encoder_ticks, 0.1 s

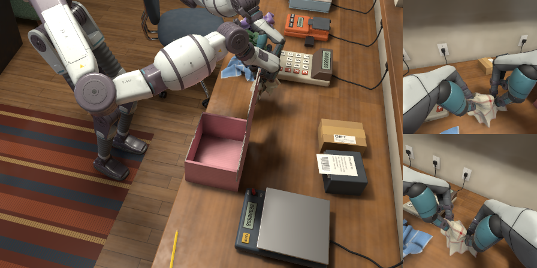R joints 71 30 -55 98 41 -67 45, 773 4 877, -7 24 -97, 97 24 -1, 0, tips 19 44 153, 25 63 155, 9 56 79. L joints 50 28 -31 108 25 -71 61, 764 84 878, 11 -45 -88, -97 -23 0, 0, tips 22 -45 154, 27 -64 155, 9 -56 78. Torso joints 476. Base. Camera 1004 -1024 1743, -28 60 -75, 91 42 0
2857,2388,1422,3163,2517,1290,2562,0,19,44,153,25,63,155,9,56,79,2621,2362,1698,3271,2330,1235,2741,0,22,-45,154,27,-64,155,9,-56,78,476,0,0,2048

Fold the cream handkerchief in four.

2842,2396,1426,3177,2492,1318,2567,0,23,64,147,29,42,145,9,55,79,2612,2365,1694,3279,2304,1260,2736,0,23,-68,146,29,-43,146,9,-56,78,476,0,0,2048
